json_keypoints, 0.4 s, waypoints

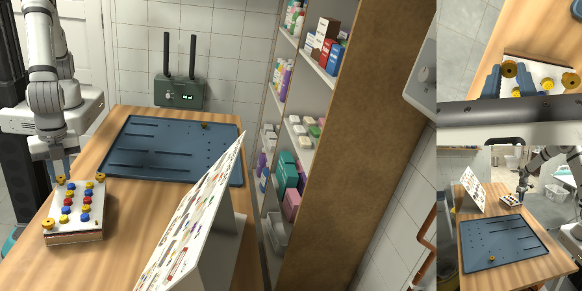R 269 -503 76, 0 0 -100, 85 53 0, 23. Base. Camera 643 -1196 614, 4 86 -50, 99 1 10
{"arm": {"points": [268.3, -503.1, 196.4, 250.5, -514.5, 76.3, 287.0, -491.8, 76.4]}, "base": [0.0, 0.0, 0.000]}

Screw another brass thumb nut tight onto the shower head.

{"arm": {"points": [267.4, -502.5, 197.6, 243.8, -518.9, 77.6, 291.6, -486.2, 77.7]}, "base": [-0.1, 0.0, -0.001]}
